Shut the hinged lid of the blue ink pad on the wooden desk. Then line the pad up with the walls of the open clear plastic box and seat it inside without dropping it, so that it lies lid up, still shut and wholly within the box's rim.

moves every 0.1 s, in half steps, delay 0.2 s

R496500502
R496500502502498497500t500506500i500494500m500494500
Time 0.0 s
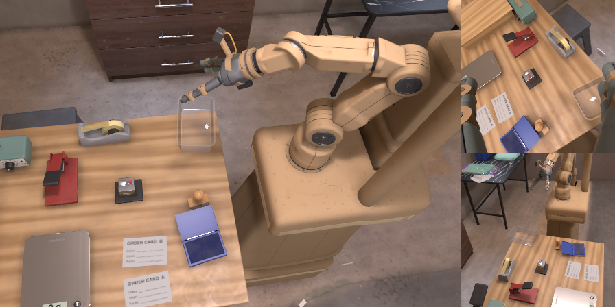C562 R495670387422561513533524591106t500437622i510562623m490562623e592635371

R496502502506492495500t500512500i500489500m500489500
R497504500514486490500i500489500m500489500
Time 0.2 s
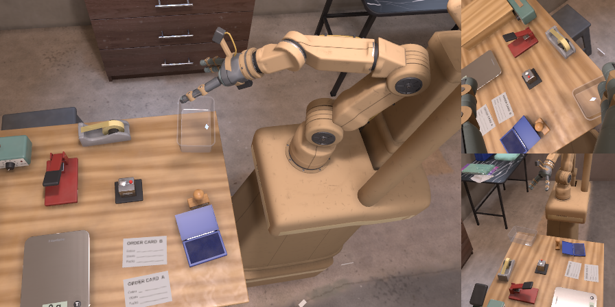C562 R495670387422561513533523591106t500437622i510562623m490562623e592635371

R496506499520478485500t500510499i500490499m500490499
R494514498526470481500t500507499i500490499m500490499
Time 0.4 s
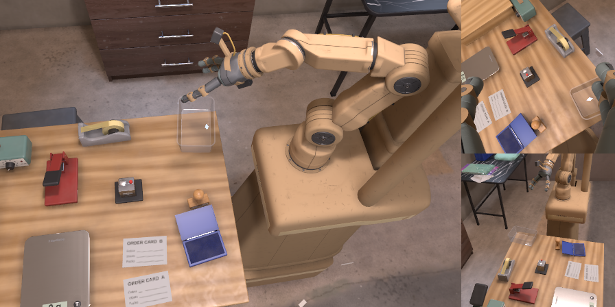C562 R495670387423563512530519593096t500445623i510554624m490554624e591635371

R493522495529462477500t500506500i500489500m500489500
R491528491533454474500t500505500i500488500m500488500
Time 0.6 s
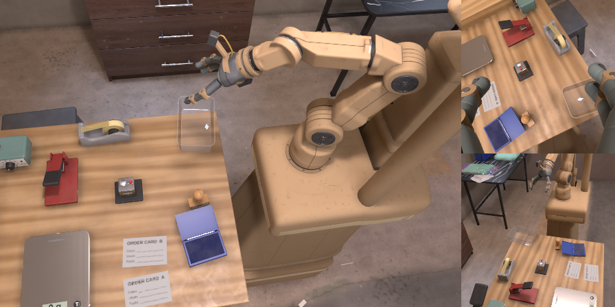C562 R495671387426566510522509597084t500450622i510549623m490549623e590634372

R491532489533448474500t500506500i500488500m500488500
R491536489533446474500t500507500i500495500m500495500
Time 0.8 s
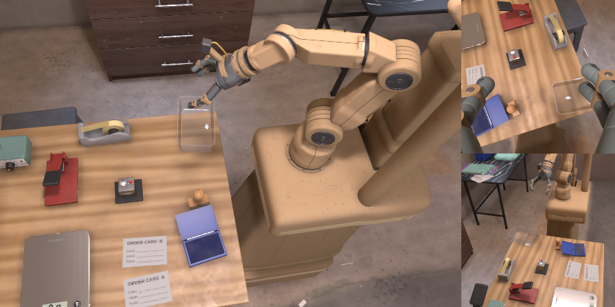C562 R495674386431572508506496600075t500453622i510543623m490543623e587633372

R489540487529444477500t500508500i500495500m500495500
R489542485525442479500t500509500
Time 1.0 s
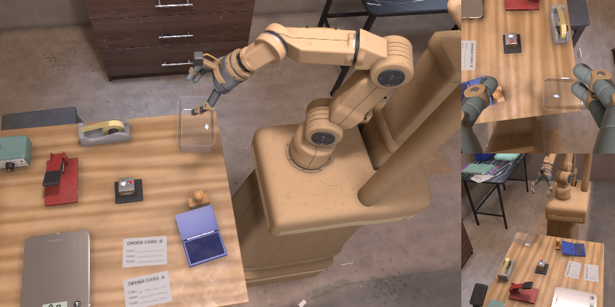C562 R494678384437578504485483598065t500457622i510536623m490536623e583632373

R489544485524442480500t500501500i500495500m500495500
R489548485523440482500t500512499i500487498m500487498
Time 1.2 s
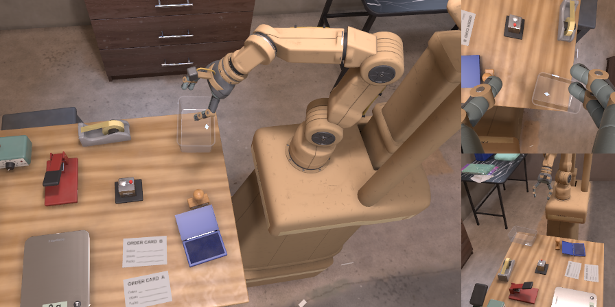C562 R493683382444583500463475590059t500461622i510534623m490534623e578631374

R490548483520438482500t500501500i500500499m500500499
R490548483516436484500t500507500i500497500m500497500
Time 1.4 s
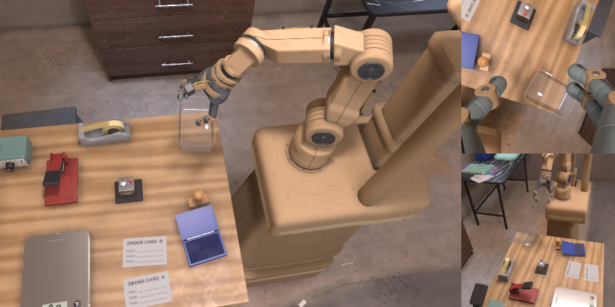C562 R492688380451587496442471576054t500464622i510532623m490532623e573630374

R489550485512434487500t500498500i500506501m500506501
R487552483508434489500
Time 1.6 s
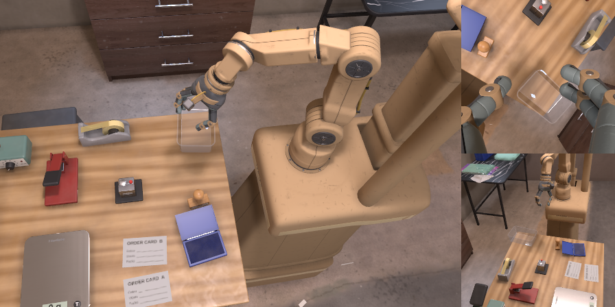C562 R492693378459591492424471558045t500468622i510527622m490527622e568630375

R488552482507434490500
R488552482505434493500i500502500m500502500
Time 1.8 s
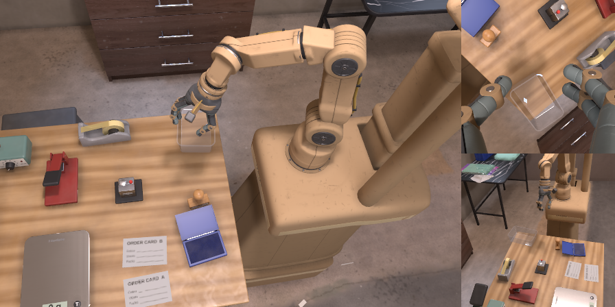C562 R491699376466593486411473536047t500468622i510529623m490529623e562630376

R488552482502432497500
R490554483498432499500
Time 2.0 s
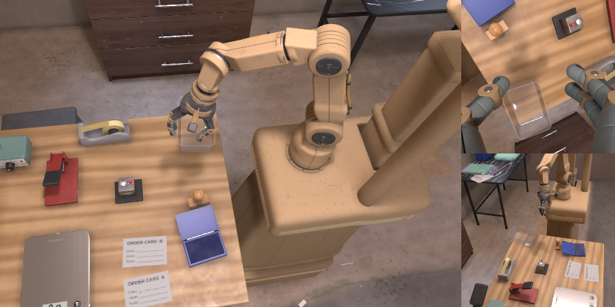C562 R490703374472594482405475518050t500467622i510531623m490531623e555632377

R490554483496432499500
R490552483493434503500
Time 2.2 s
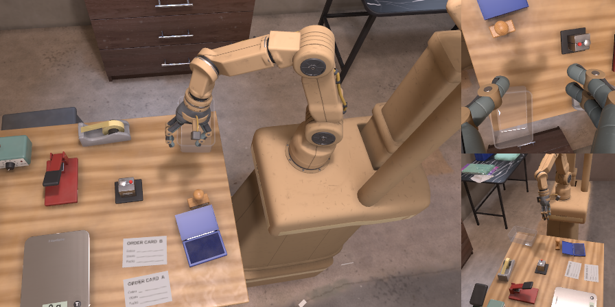C562 R489711371481595475404477486051t500467622i510532623m490532623e549634378

R488552482491434506500
R490554483487434508500
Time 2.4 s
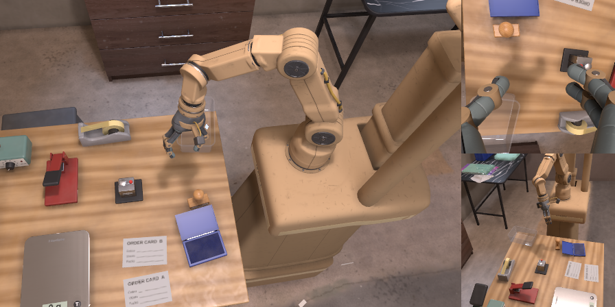C562 R488717369489594469410477463051t500467622i510532623m490532623e542637379

R490554483486434510500
R491552481483436513500
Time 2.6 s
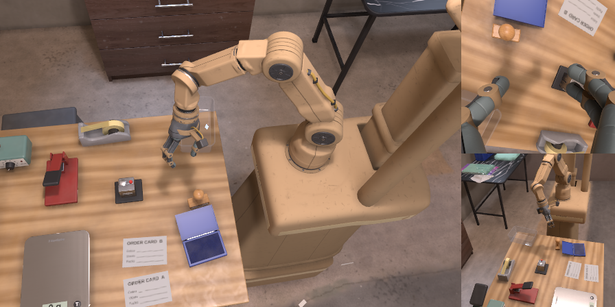C562 R487723367495593463423473442051t500467622i510532623m490532623e536641380

R493550483481438513500
R493550485478438517500
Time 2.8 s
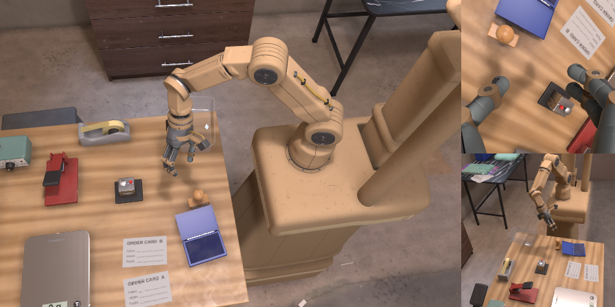C562 R486729364502591458440467427051t500467622i510532623m490532623e529646382

R492550484474440519500
R493548485473444520500
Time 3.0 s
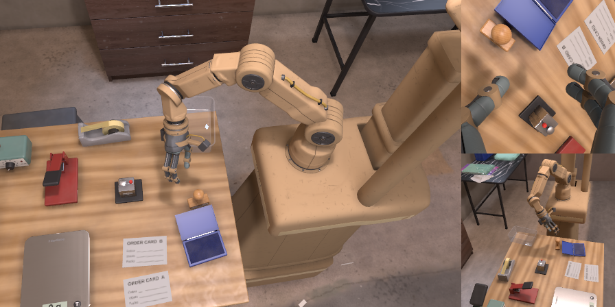C562 R486734362509587452461458418051t500467622i510532623m490532623e524652383

R495546487474448523500
R497540490475456521500
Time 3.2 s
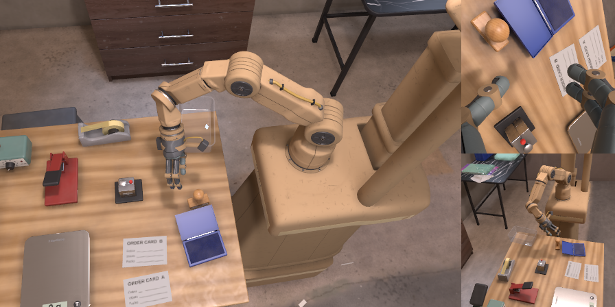C562 R485740360514583446483448416051t500467622i510532623m490532623e519659384

R499532492479464519500
R499522494484474516500
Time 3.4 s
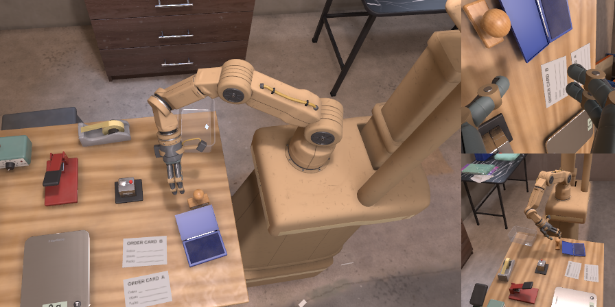C562 R485745359519578441503439421051t500467622i510532623m490532623e516666385

R500514497487484511500
R500508500494492505500
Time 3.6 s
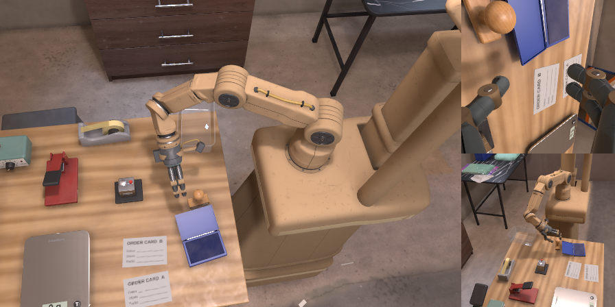C562 R485748357521575437517434427051t500467622i510532623m490532623e514672385

R500504500
hold
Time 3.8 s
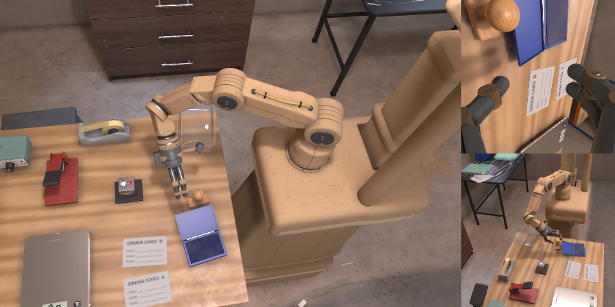C562 R485749357522573435523432431051t500467622i510532623m490532623e514675386

R499500502500500500500
hold
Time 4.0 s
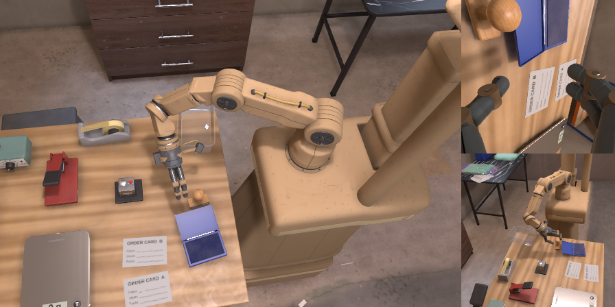C562 R485749357522573436523432431051t500467622i510532623m490532623e513675386

hold
R501508498
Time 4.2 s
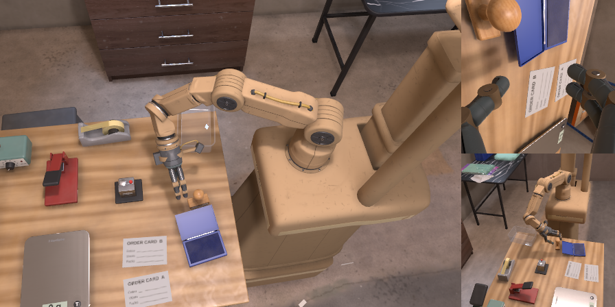C562 R485749357522573436524432431051t500467622i510532623m490532623e513675386

R502522494
R505540486
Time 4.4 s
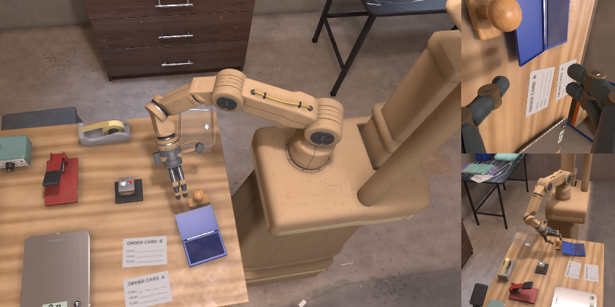C562 R485750357522573436524432431051t500467622i510532623m490532623e513675386

R506556477
R508564471
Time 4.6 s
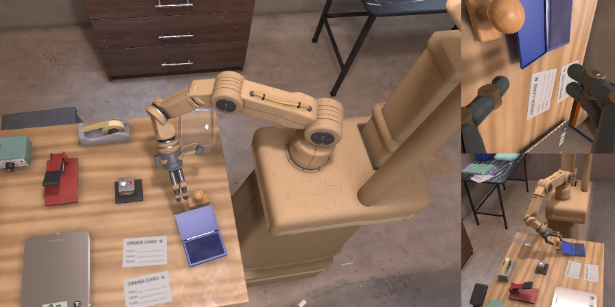C562 R485753356522573435524432431051t500467622i510532623m490532623e513677386

R512564467
R514548463
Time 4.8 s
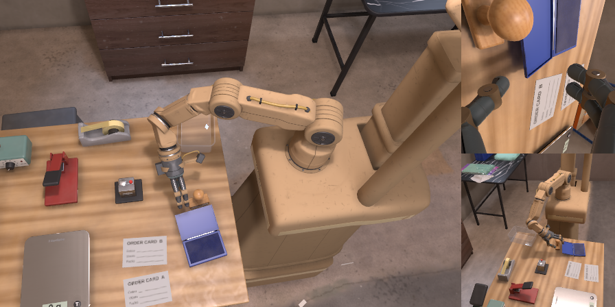C562 R486760353523573435523432431051t500467622i510532623m490532623e512681384

R511526464
R509510470
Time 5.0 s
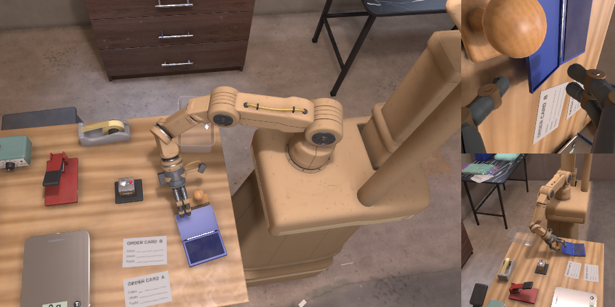C562 R487766349523573435523431431051t500467622i510532623m490532623e512686382

R509504477
R505492486
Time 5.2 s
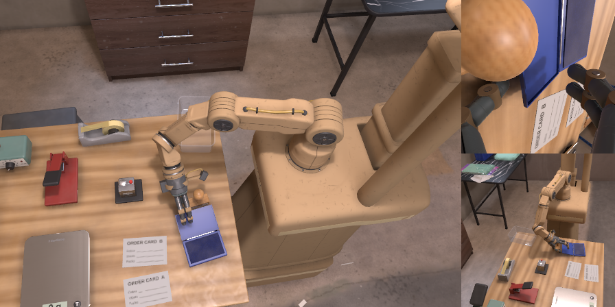C562 R489769345523573436523432431051t500467622i510532623m490532623e511687380

R500478500
R500464500
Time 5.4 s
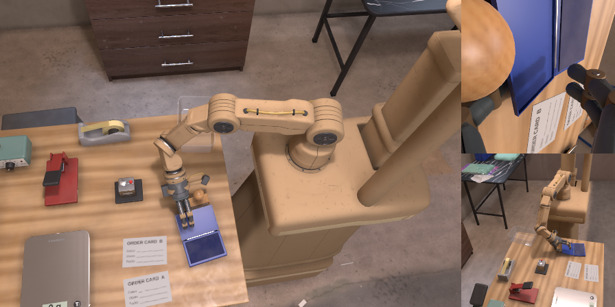C562 R489769343522573436524432431051t500467622i510532623m490532623e511687378

R504454491
R508452479
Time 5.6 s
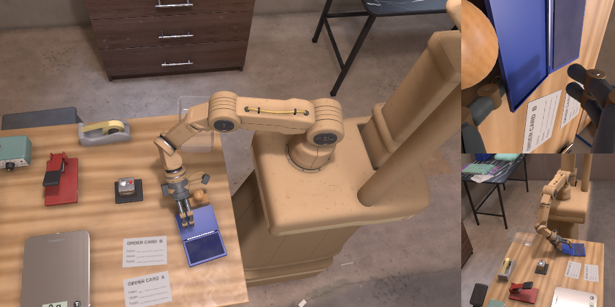C562 R490766342522573436524432431051t500466622i510532623m490532623e511684378

R509456470
R512462462
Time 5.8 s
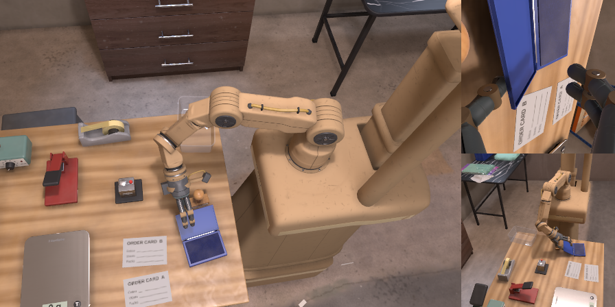C562 R490760341522573436524432431051t500466622i510532623m490532623e512679377

R516468457
R517478453
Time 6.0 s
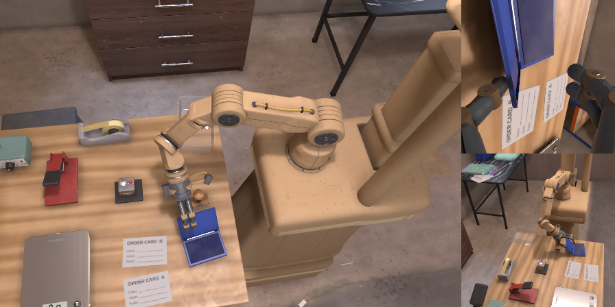C562 R491756337522573436524432430052t500466622i510532623m490532623e513674375

R518488451
R518498451
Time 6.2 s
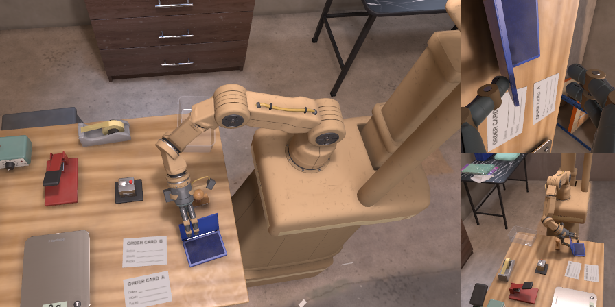C562 R493753332522574436524432430052t500466622i510532623m490532623e514670372

R517508453
R519520457
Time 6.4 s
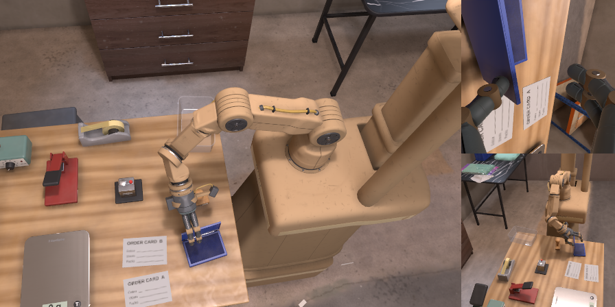C562 R495752326522574436524432430052t500466622i510532623m490532623e515668368

R518532461
R514536470
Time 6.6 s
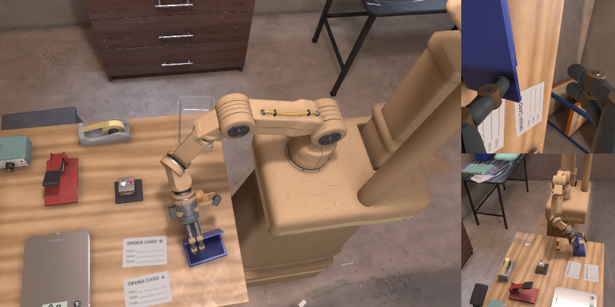C562 R497753320522573436524432430052t500466622i510532623m490532623e515668365

R510534483
R507528490
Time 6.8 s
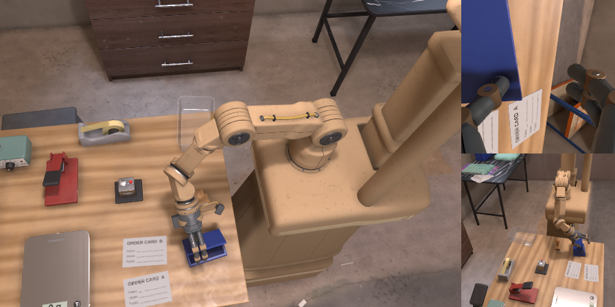C562 R499757316523573436524432431052t500466622i510532623m490532623e515671361

R503522495
R501516498
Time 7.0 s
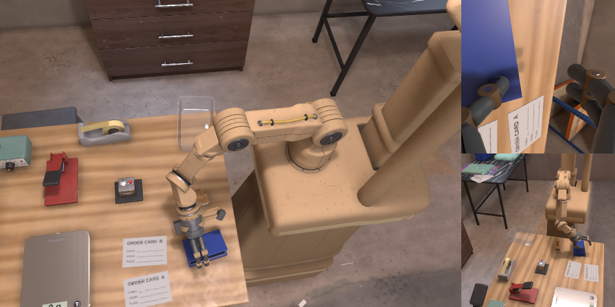C562 R500761314523573436523432431052t500466622i510532623m490532623e515674360

R502510501
R502508501
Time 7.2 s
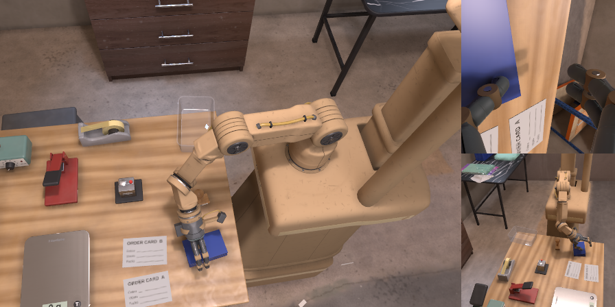C562 R500763314523573436524432431052t500466622i510532623m490532623e515676359

R500508500
R499508502
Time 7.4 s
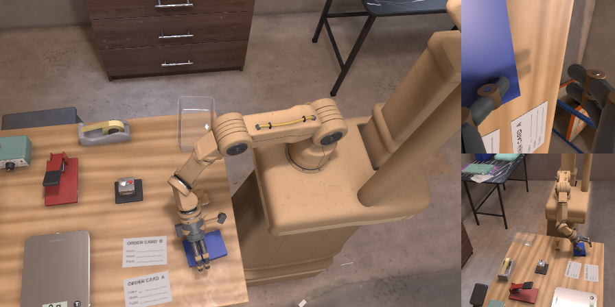C562 R501764314522573436524432431052t500466622i510532623m490532623e515677359

R499508502
R499506502
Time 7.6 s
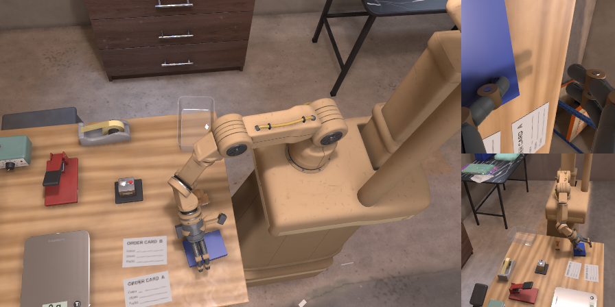C562 R501765313522573436524432431052t500466622i510532623m490532623e514678358

hold
Rt500497501
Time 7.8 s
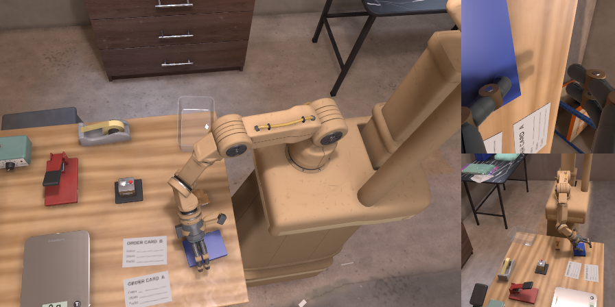C562 R501766314522573436524432431049t500468622i510532623m490532623e514678359

hold
Rt500496501
R500494500501504498500t500495501
R498482499503510495500
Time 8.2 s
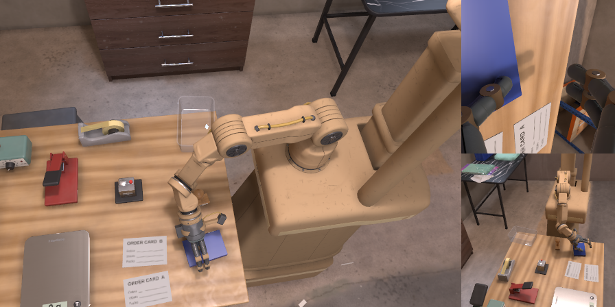C562 R501766314522573436524432431049t500469622i510532623m490532623e514679358

R492472497506518492500
R487464493511528488500t500501500
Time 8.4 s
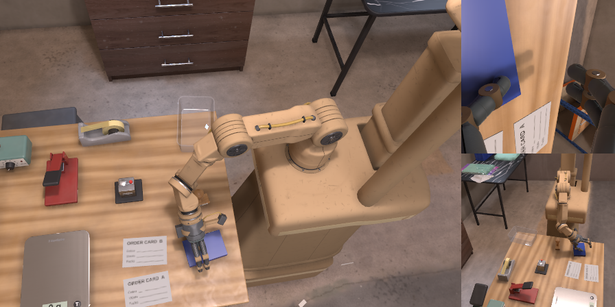C562 R501765314521574436521433429052t500466623i510532623m490532623e514678358

R483466493516538484500
R480474493520548480500t500500499i500502500m500502500
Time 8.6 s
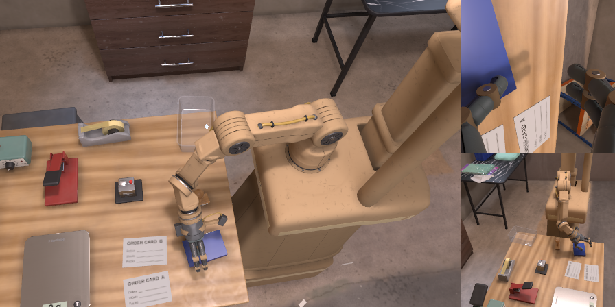C562 R499761313519575437513434426053t500465623i510532623m490532623e515675358

R482484497522554479500t500494499i500507500m500507500
R486490502523556477500t500488500i500513500m500513500
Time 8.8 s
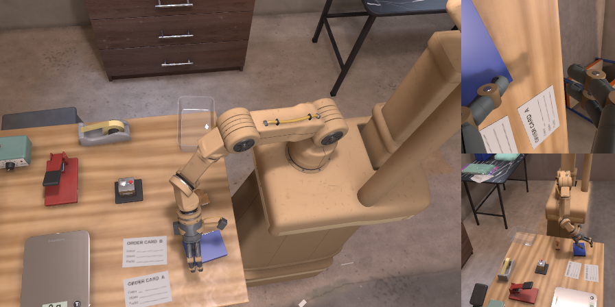C562 R497758312514578439496439421052t500466623i510532623m490532623e517670357

R495496511523556477500t500484500i500517500m500517500
R502500518523556477500t500482500i500519500m500519500
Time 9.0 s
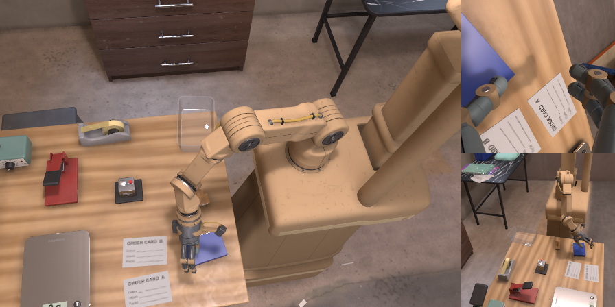C562 R496757312508583444475448419058t500463622i510536623m490536623e519667355

R509502521522556476500t500482500i500519500m500519500
R516504526521554478500t500486500i500512500m500512500
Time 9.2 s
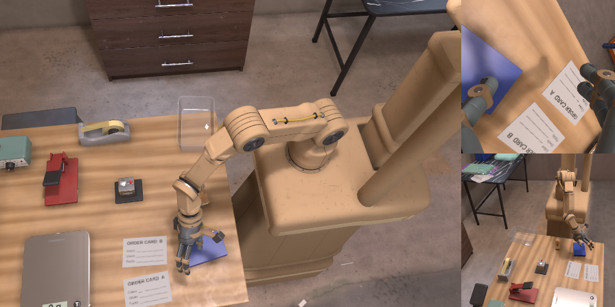C562 R495756313505586449458455421073t500456622i510543623m490543623e520664354

R522506531522552479500i500508500m500508500
R524506535522550479500i500503500
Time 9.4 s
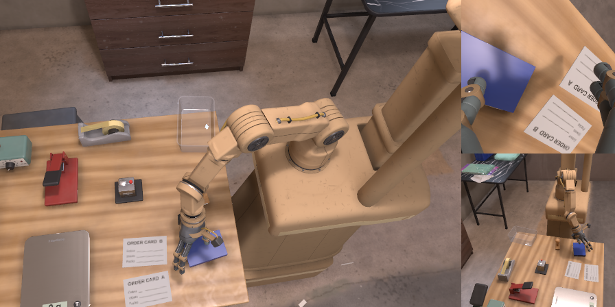C562 R496757315503590456439466429096t500445623i510555624m490555624e522662353

R524506532518546481500m500501500
R521506525516540484500
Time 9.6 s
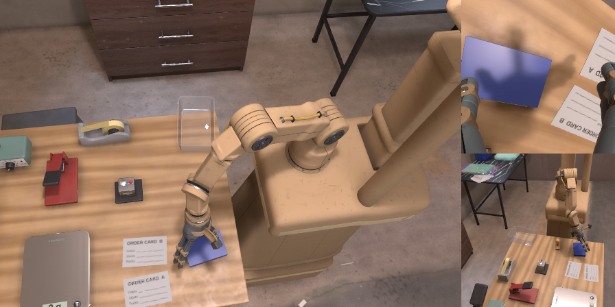C562 R499758319502594465420480443106t500437622i510562623m490562623e523660353

R516506516514530488500
R507506510509520491500
